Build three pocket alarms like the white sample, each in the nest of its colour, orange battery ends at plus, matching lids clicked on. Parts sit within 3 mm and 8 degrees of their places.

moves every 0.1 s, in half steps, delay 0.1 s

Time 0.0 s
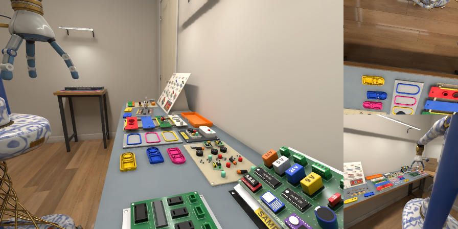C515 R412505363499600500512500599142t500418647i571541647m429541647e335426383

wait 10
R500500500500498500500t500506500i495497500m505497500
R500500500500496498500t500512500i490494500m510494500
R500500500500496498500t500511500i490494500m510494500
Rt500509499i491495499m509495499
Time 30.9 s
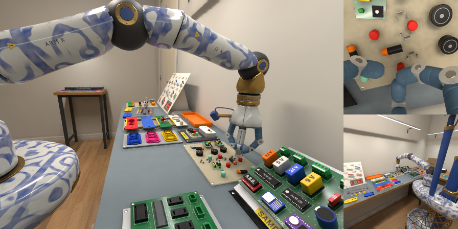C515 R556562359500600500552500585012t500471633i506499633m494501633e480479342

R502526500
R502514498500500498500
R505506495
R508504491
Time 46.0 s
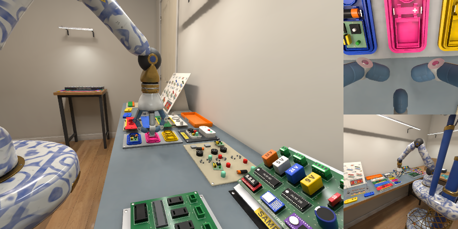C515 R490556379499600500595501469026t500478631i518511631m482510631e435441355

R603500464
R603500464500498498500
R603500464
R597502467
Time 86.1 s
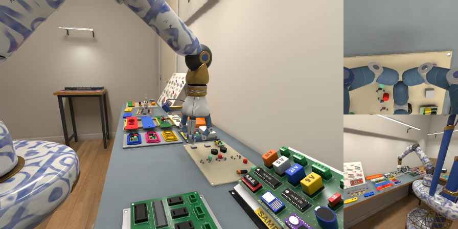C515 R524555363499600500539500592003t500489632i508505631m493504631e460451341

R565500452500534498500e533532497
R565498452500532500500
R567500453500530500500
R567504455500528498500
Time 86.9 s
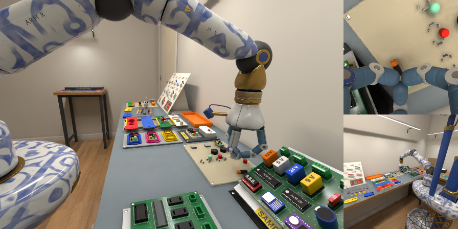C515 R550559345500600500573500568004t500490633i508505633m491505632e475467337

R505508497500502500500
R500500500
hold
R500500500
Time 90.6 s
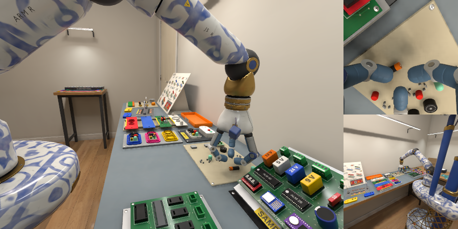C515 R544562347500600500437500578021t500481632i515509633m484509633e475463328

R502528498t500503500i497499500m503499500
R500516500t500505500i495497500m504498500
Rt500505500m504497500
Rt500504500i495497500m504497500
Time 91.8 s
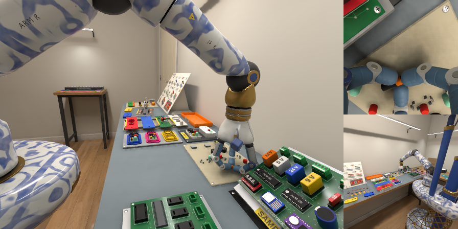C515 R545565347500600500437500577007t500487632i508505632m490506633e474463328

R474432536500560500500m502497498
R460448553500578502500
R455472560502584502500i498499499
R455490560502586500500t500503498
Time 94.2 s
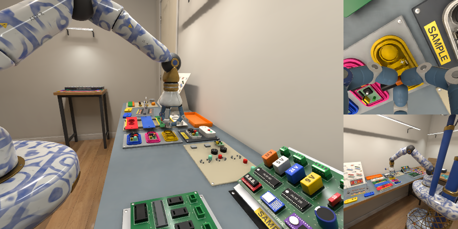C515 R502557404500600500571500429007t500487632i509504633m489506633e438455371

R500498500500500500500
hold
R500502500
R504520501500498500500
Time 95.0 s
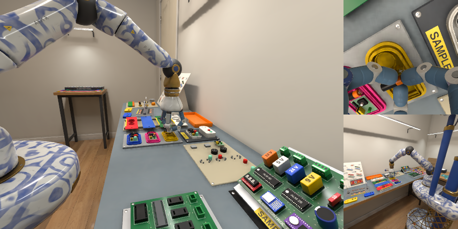C515 R503563405500600500571500430007t500487632i509504633m489506633e440459373

R502504500t500502499m502498499
R502500500t500501500m501499500
R502500500t500499500i501500500m499500500
Rt500499500i501501500m499501500
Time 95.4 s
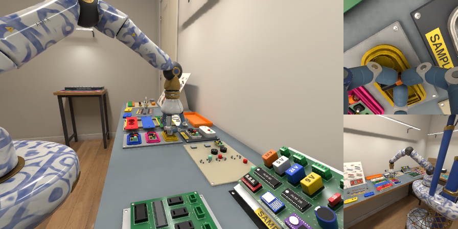C515 R503564405500600500571500430008t500487633i509504633m489506633e441459373

R502496500t500498499i502502500m498501499
R502482500t500497499i503502500m498502499
R505466495500498500500t500498500i504502500m498501500
R529462479500492500500t500493500i508505500m494504500
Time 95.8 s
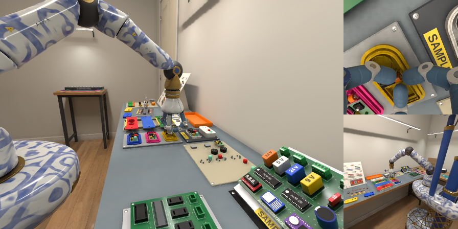C515 R504561405500600500571500430013t500484632i511506632m487507632e440458372

R555470462500484500500i508505500m494504500
R573484452500478500500t500495500
R579494445500476500500
R581498443498474500500
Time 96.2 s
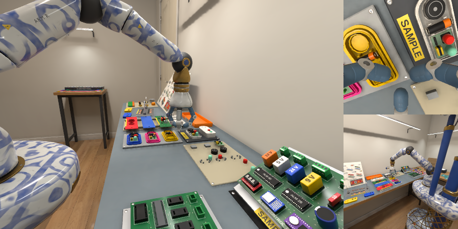C515 R516556396500600500580500440028t500478632i519511632m481511632e450459367

R581500443498472500500
R581500445500472500500
R581500445500474498500
R581500445500476498500
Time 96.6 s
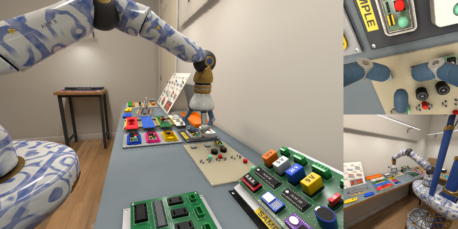C515 R534556384499600500590500457029t500477632i520511633m481511632e463466360

R574504450500478500500
R553514462500484500500
R531520478500492498500
R512514492
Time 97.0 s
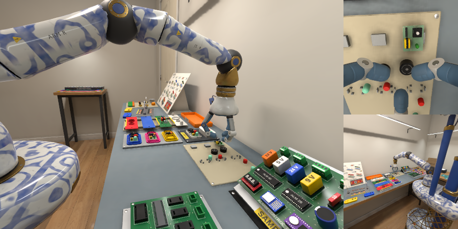C515 R547558375499600500596501470029t500477632i520511633m481511632e472475354

hold
R500500500
hold
R500502500
R500516500
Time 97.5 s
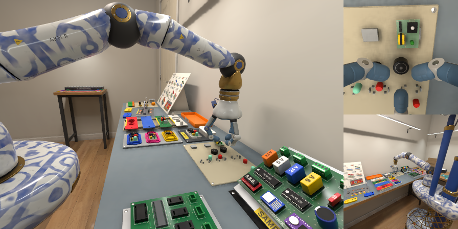C515 R548559374500600500596500471029t500477632i520511633m481511632e472475354

R500532500
R502536500
R500528500t500504500i498499500m502498500
R500514500t500506500i496498500m504497500
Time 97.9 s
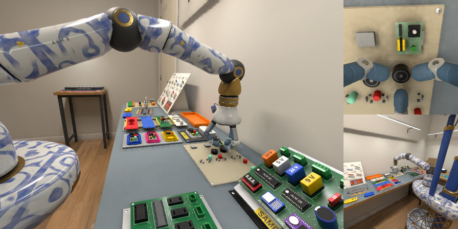C515 R548566375500600500596500471029t500478632i520511633m481511632e473478355

Ri496498500
Rt500504500i496498500m504498500
R500500498t500499500i499500500m501500500
Rt500501499i497498498m503498498
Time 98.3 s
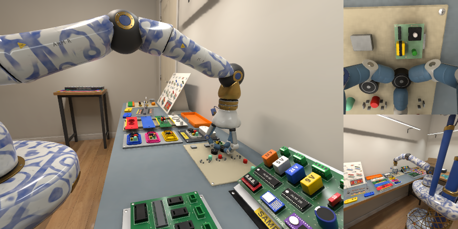C515 R548567374500600500596500471020t500483633i516509633m484509633e473479355

R500498500t500501498
R500482500t500503499i496498498m504498498
R496460501500498500500t500502499
R480440508500488500500
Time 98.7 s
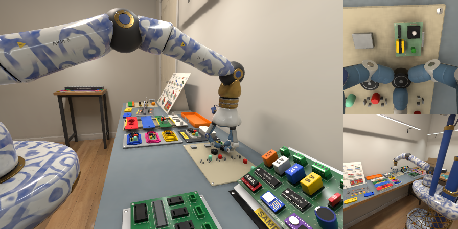C515 R548563375500600500596500471019t500483632i516509632m485509632e473477355

R461432519500478500500
R437448530500470500500e445434517
R417472536500466500500
R408488540498462502500
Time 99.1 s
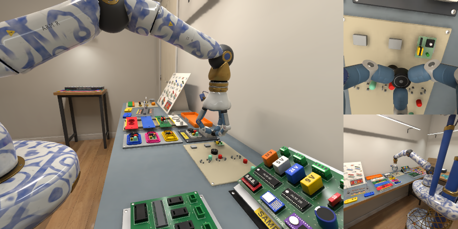C515 R536552380501600501600499492019t500483632i516509633m485509632e462462357

R408496542498458502500
R408500542500454502500
R408500542500454502500
R408500540500454502500
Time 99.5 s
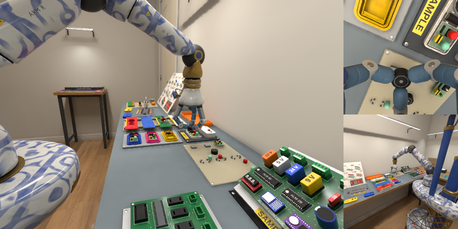C515 R515552389501600500597499525019t500483632i516509633m485509632e449452359

R408500542500454502500
R408500542500456500500
R408500542500460500500
R410502541500464502500
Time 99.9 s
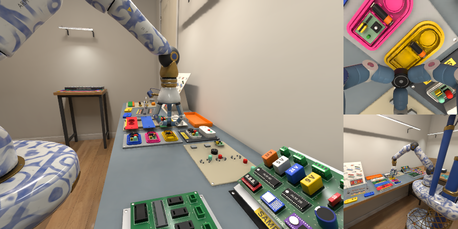C515 R495552399501600500583499555019t500483632i516509633m485509632e439445358

R417506538500468502500
R439518526500476502500
R466526515500486502500
R489520506500494500500
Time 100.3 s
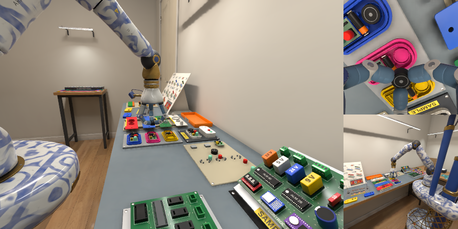C515 R482556404500600500572500570019t500483632i516509633m485509632e435444359

R496506501500498500500
R498498500
hold
hold
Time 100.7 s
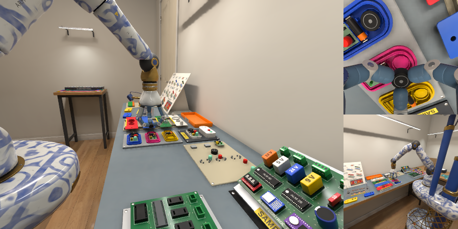C515 R481556405500600500571500570019t500483632i516509633m485509632e434444360

hold
R502520500
R502540500
R500540500
R500526498i497498498m503498498
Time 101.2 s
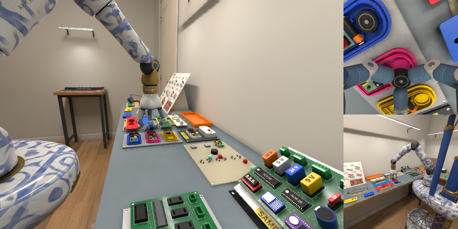C515 R481562405500600500571500570019t500483632i516509633m485509632e437447362

R500512498t500501500i499499500m501499500
Rt500499500i501500500m499500500
Rt500498500i501501500m499501500
Rt500498500i502501500m498501500
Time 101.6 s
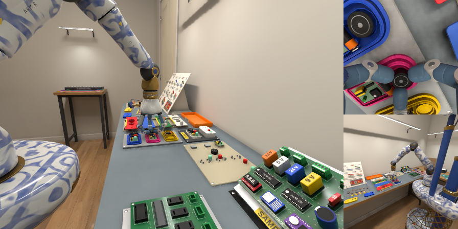C515 R481564405500600500571500570022t500482633i517509633m483509633e437447363

Rt500497500i502502500m498502500
hold
hold
R500496500t500499500
R500480500
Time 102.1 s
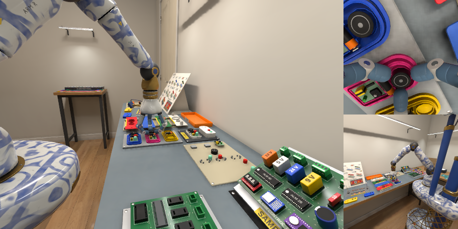C515 R481564405500600500571500570027t500479633i519511633m482511633e437447363

R507462497500504500500t500498500i502501500m498501500
R535456489500516500500t500494500i505503500m494503500
R570460480500528500500t500494500
R589478474500536500500
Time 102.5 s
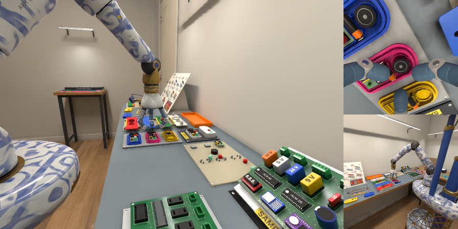C515 R487556403500600500576500564034t500475633i522513633m478512633e438446360

R598492471500542500500e541530510
R600500472500546500500
R602500472500548500500
R602500470500550500500
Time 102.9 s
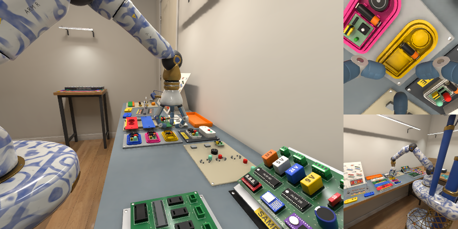C515 R508555397500600500593501537040t500472632i524514633m476514633e448453362

R602500470500552498500
R600500470500550498500
R600500470500546498500
R600502472500542498500
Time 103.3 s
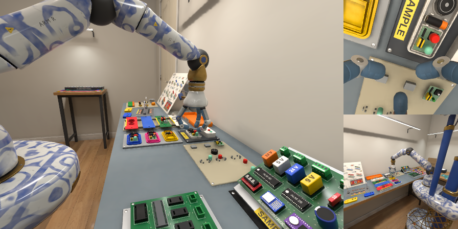C515 R530555391499600499600501499040t500472632i524514633m476514633e461466361

R593506474502536498500
R567516481502526498500
R539526488500518498500
R517518497
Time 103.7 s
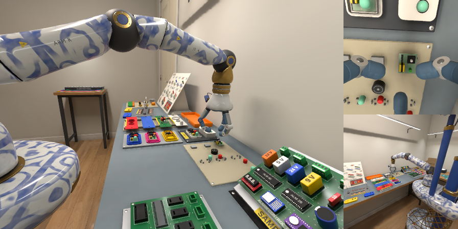C515 R547557386499600500597501475040t500472632i524514633m476514633e473481358

hold
R500498500
hold
hold
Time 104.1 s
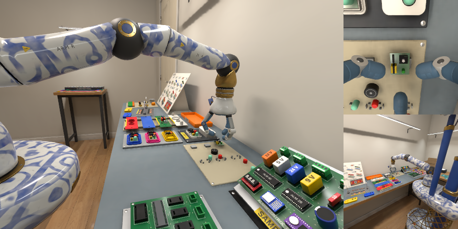C515 R548559386500600500596500473040t500472632i524514633m476514633e473482358

hold
R500516500
R500534500
R500536500
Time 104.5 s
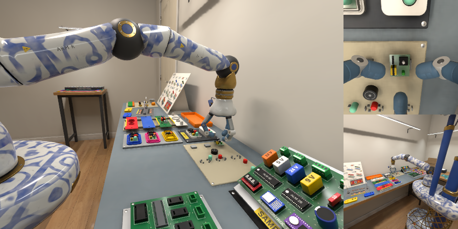C515 R548562386500600500596500473040t500472632i524514633m476514633e473483358

R500528500
R500516498
hold
R500500500
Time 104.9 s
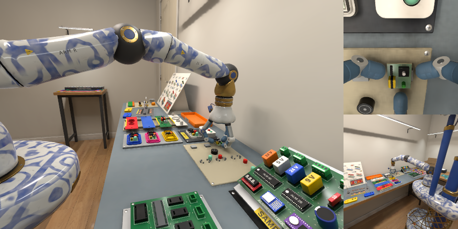C515 R548566385500600500596500473040t500472632i524514633m476514633e474485359

Rt500504500i497498500m503499500
Rt500506500i495497500m505498500
Rm505497500
Rt500504500i495497500m505497500
Rt500498500i499499500m502498500
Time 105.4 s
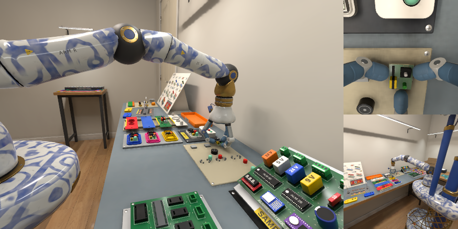C515 R548566386500600500596500473030t500477633i520512633m480512633e474485359

Rt500500499i497497498m502499498
R500496500t500501498i496497497m503499497
R500478500t500502499m503499498
R494458499
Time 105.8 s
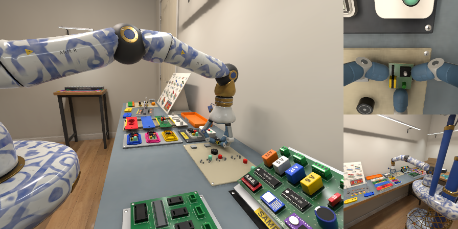C515 R548566386500600500596500473028t500476632i519511633m482510632e474484358

R468444506
R440442514
R414460521m502499500
R399484522t500503499e422420523
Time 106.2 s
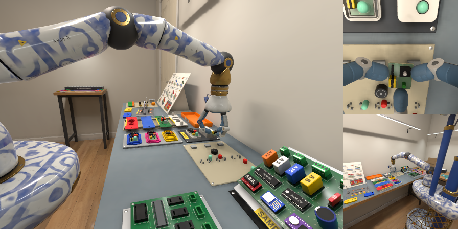C515 R540554388501600500596499473028t500476632i519511633m482510632e463468361

R393496525i496497498m502498499e420432520
R393498525m503498498e426442513
R395500525e431448508
R399502524e438456504
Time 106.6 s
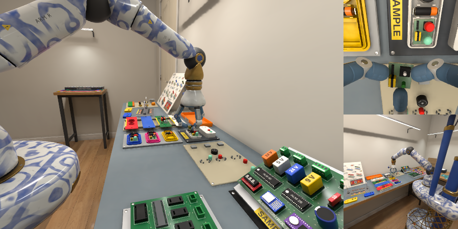C515 R517554393501600500596499473028t500476633i518511632m482510632e447454364

R423512517e456474503
R453518511i497498499m502499499e476492505
R480514506e491500504
R494504501e500500502
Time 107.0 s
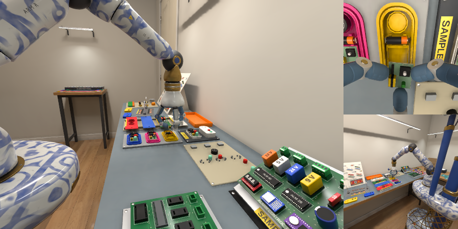C515 R502556396501600500596499473028t500476633i518511633m482510632e440451365

Re502500500
hold
R502504500502498500500
R501520504502492500500
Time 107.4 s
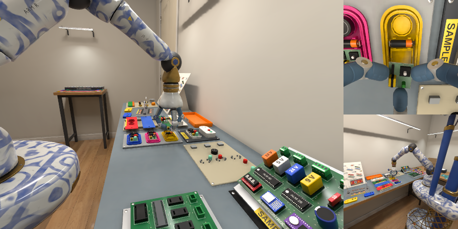C515 R502556396500600500596500474028t500476633i518511633m482510632e440451365

R501536506500486500500
R503534505
R502524500500496500500t500502499i498498499m501500499
R500512500t500501500i499499500
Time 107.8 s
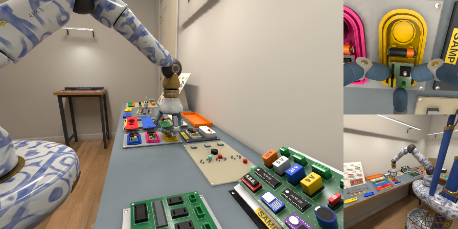C515 R502563397500600500598500480028t500476633i518511633m482510632e443454366

Rt500499500i501500500m499500500
R500500498t500498500i501501500m499501500
R501500496t500497500i502501500m497501501
R501500496i504502500m496503501
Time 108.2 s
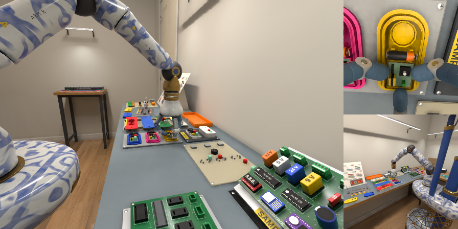C515 R502564397500600500598500481030t500475633i519512633m481510632e443454366

R500496498t500499500
R500480498m498502500
R503464496
R517448487
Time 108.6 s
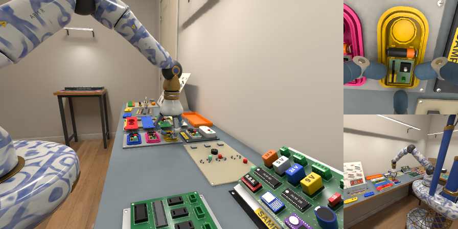C515 R503561396500600500598500481036t500473633i523513633m478513633e442452365

R532444476
R536464473t500501500
R534488476
R521502486
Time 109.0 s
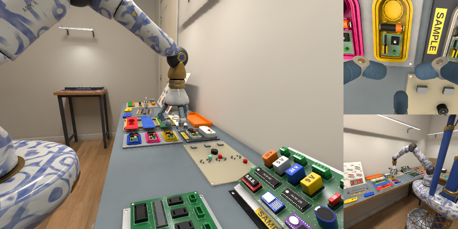C515 R509552392500600500598500481036t500474633i523513633m478513633e445451361

hold
hold
hold
Rt500498502i502501502m498501502
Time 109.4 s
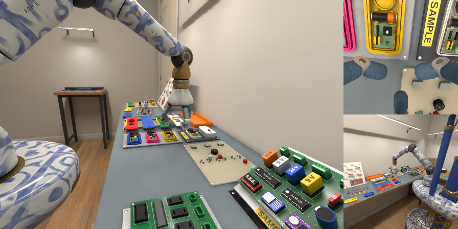C515 R511553391500600500598500481036t500474633i523513633m478513633e445451361

Rt500486510i512507510m488507510
Rt500469515i529517516m470517516
Rt500457512i539522512m460523512
Rt500463504i535520503m465520503
Rt500474499i522512498m478513498
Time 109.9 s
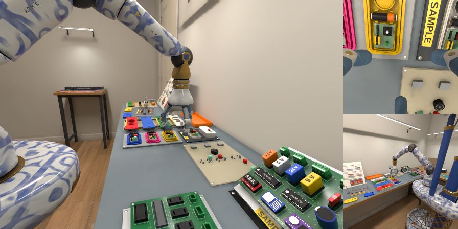C515 R511553391500600500598500481112t500437649i556532650m444532649e445451361

Rt500487497
Rm496502499
hold
hold
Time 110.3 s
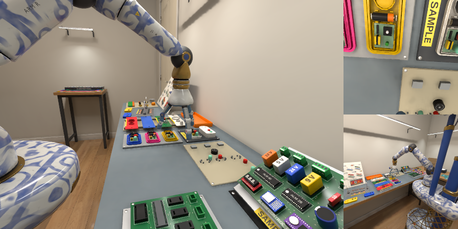C515 R511553391500600500598500481142t500419647i571541647m429541647e445451361

hold
R502492498t500509500i495497500m505497500
R505484495500498500500t500513501i490495500m510494500
R510484492t500512500i491495499m510494500
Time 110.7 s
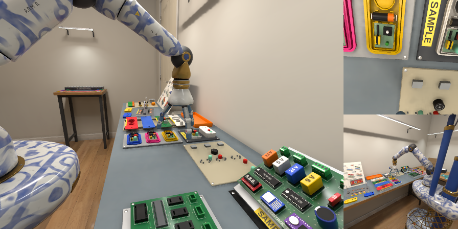C515 R511552391500600500598500481139t500423647i568539647m432539647e445451361

R514488491t500508500i492495499m509495499
R516492491500498500500t500505499i491495499m509495499
R515494489t500504500i490494500m510495500
R515498487500498500500t500505500i489494500m511494500
